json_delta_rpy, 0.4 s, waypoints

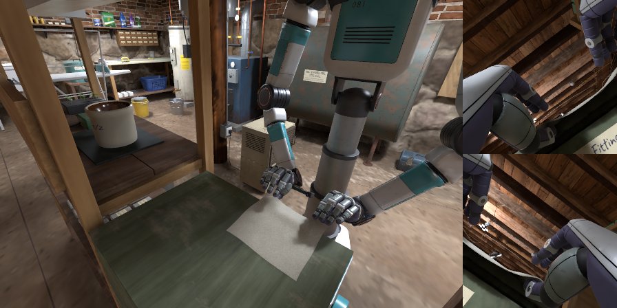R 368 -49 21, 98 14 -17, 16 7 98, 24, tips 15 25 122, 21 62 123, 4 67 123, -12 69 119, -27 71 108. L 368 76 16, 98 -15 -15, -14 9 -99, 25, tips 16 -25 122, 21 -62 123, 4 -69 123, -12 -67 120, -27 -70 108. Camera 791 171 396, -66 -59 -47, -67 74 1

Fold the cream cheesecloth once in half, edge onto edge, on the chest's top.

{"right": {"position": {"x": -0.1, "y": -0.3, "z": -3.0}, "rotation": {"roll": 0.1, "pitch": 2.1, "yaw": 0.0}, "grip": 0.10, "thumb": {"thumb_x": 0.0, "thumb_y": 8.8, "thumb_z": 0.0}, "index": {"index_x": 0.0, "index_y": -4.7, "index_z": -0.6}, "middle": {"middle_x": 0.0, "middle_y": -9.7, "middle_z": 0.0}, "ring": {"ring_x": 0.0, "ring_y": -8.1, "ring_z": 0.0}, "little": {"little_x": 0.0, "little_y": -8.4, "little_z": 0.1}}, "left": {"position": {"x": 0.8, "y": 0.5, "z": -2.9}, "rotation": {"roll": 0.2, "pitch": 2.1, "yaw": 0.0}, "grip": 0.13, "thumb": {"thumb_x": -0.6, "thumb_y": -7.7, "thumb_z": 0.0}, "index": {"index_x": 0.0, "index_y": 4.7, "index_z": -1.1}, "middle": {"middle_x": 0.0, "middle_y": 8.1, "middle_z": 0.0}, "ring": {"ring_x": 0.0, "ring_y": 9.7, "ring_z": 0.0}, "little": {"little_x": -0.4, "little_y": 7.9, "little_z": 0.1}}}
